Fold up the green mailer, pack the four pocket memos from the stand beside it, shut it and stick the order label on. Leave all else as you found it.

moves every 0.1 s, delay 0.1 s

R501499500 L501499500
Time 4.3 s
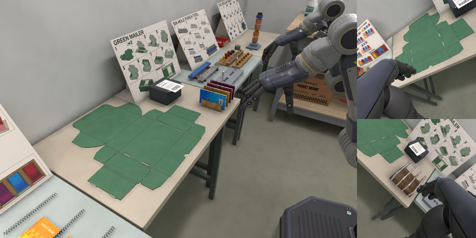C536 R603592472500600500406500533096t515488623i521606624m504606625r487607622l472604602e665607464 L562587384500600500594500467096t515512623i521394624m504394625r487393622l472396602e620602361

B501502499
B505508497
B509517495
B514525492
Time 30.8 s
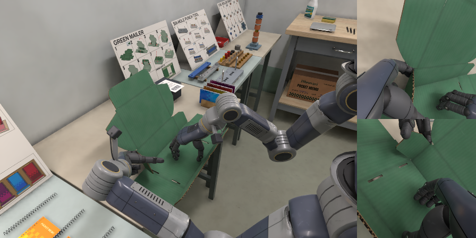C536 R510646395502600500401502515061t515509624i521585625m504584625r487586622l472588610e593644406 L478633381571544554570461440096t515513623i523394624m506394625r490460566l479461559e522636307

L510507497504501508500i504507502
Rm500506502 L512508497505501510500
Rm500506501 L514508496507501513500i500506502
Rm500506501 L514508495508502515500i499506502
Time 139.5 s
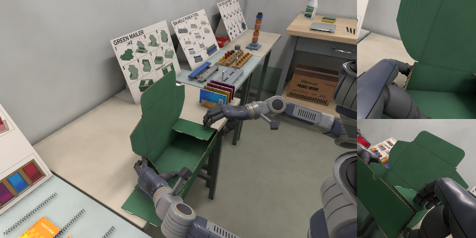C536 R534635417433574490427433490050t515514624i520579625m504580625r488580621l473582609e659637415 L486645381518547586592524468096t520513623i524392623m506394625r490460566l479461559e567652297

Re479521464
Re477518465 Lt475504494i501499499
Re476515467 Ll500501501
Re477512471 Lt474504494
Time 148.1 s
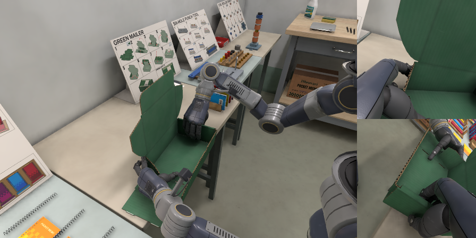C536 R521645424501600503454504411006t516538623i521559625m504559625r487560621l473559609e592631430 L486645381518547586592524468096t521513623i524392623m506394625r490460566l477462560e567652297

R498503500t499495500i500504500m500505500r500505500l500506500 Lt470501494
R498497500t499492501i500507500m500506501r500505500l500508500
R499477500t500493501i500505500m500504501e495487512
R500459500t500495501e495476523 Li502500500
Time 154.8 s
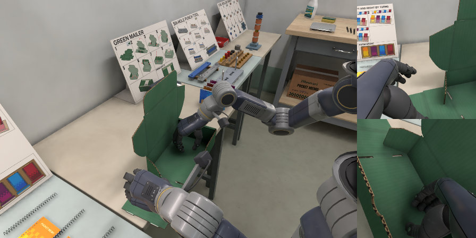C536 R510646407500600500401500486029t515524624i521568625m504568625r487570621l472572609e600634430 L486622348503579561591523466096t515512623i521395625m504394625r487399623l471400605e554651299

Rt500502500m500501500 L501509502497499501500t500485501i500512501m500512500r500511500l501508504
L502512504496499501500t500488500i500513500m500511500r500511500l501508503
Rt500501500 L502513504496499501500t500491500i500511500m500512500r500510500
Ri501500500 L501513503496499502500t500497500i500501500m500502500r500505500
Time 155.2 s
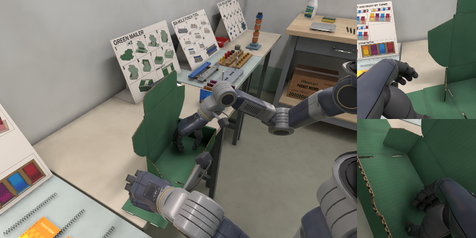C536 R510646407500600500401500486029t515524624i521568625m504569625r487570621l472572609e600634430 L487626349502581559591523466075t515497625i521408626m504405625r488407622l473409609e556651299

L502513503495499502500t501486499i500507500m500506499r500504500l499500500
Rt500502500i500499500 L502513504495499501500t500501500i500499500m500501500
Rt500503500 L501513504496499501500t500492500i500506500m500505500
Rt500504500m500499500 L502513503496499501500t500504500i500500499l499497499
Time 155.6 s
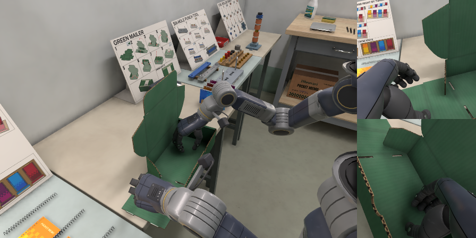C536 R510646407500600501401500486030t515524624i521568625m504569625r487570621l472572609e600634430 L487631350499585553591523466059t515487624i521415626m504412625r488413622l473414610e561652299

L502513503496499501500
L505513499497499501500i500498500
L511512492
Rt501503500 L516510491499500500500t500501500
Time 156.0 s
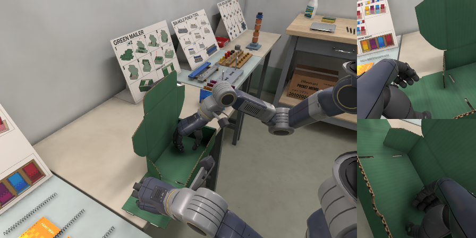C536 R510646407500600500401500486029t515524624i521568625m504568625r487570621l472572609e600634430 L488637350497588548591522466061t515490624i521415625m504415625r488414622l473415610e566652298

Rm500501500 L520509494
Rt501502500i500499500 L521506503
L518503514
L511502518500500500500
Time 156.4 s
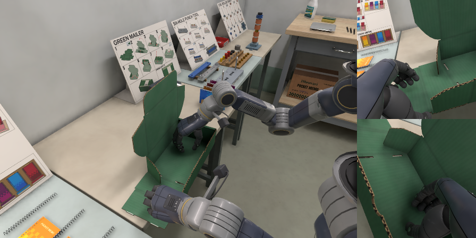C536 R510646407500600501401500486029t515524624i521569625m504569625r487570621l472572609e600634430 L497641348497588547591522466062t515491624i521414625m504415625r488414622l473415610e578652295

L503500517
L492500516
Rt501503500 L479500515
L476500516
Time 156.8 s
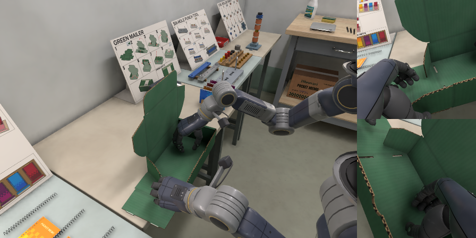C536 R510646407499600500401500486029t515524624i521569625m504569625r487570621l472572609e600634430 L498641356496588547591522466062t515491624i521414625m504415625r488414622l473415610e577652294

L481500519
L491501524
L502502530
L509502533t500498500
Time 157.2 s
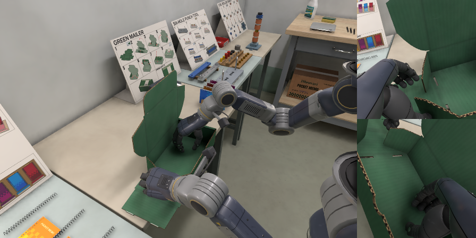C536 R510646407500600501401500486029t515524624i521569625m504569625r487570621l472572609e600634430 L491641364497588547591522466064t515493624i521414625m504415625r488414622l473415610e566652297

L512502534t501499500
L514501532
L514501530t502500500
L509500520
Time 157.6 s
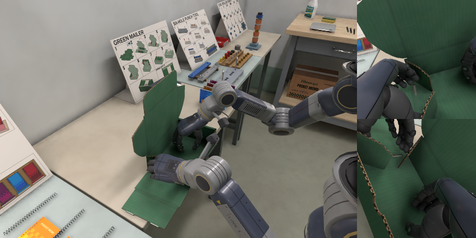C536 R510646407500600501401500486029t515524624i521568625m504569625r487570621l472572609e600634430 L495642378497588547591522466061t513491624i521415625m504415625r488414622l473415610e562652299

L503500506t502501500
L496499488
L489498472
L484498462
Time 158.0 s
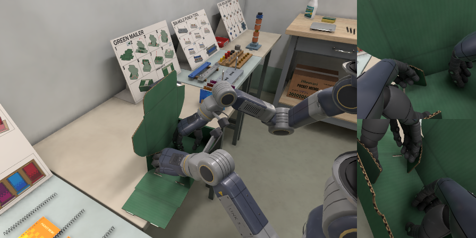C536 R510646407500600500401500486029t515524624i521568625m504569625r487570621l472572609e600634430 L497642381497588547591522466061t516491624i521415625m504415625r488414622l473415610e561652300

L483498459
L488498469
L495499487t499500500
L499500498
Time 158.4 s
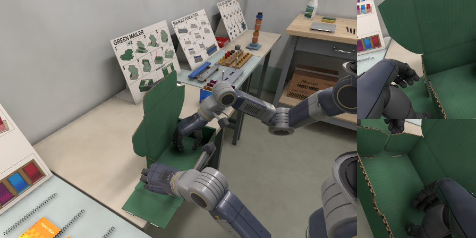C536 R510646407500600501401500486029t515524624i521568625m504569625r487570621l472572609e600634430 L491641366497588548591522466062t516491624i521415625m504415625r488414622l473415610e565652298

hold
hold
hold
hold
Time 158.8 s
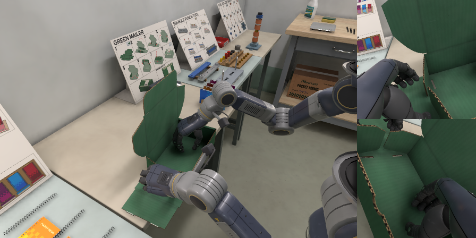C536 R510646407500600500401500486029t515524624i521568625m504569625r487570621l472572609e600634430 L490641365497588548591522466062t515491624i521415625m504415625r488414622l473414610e565652298

L499501500
L498501500
hold
hold
L501500499500500501500t500499500i500501500m500501500l500498499
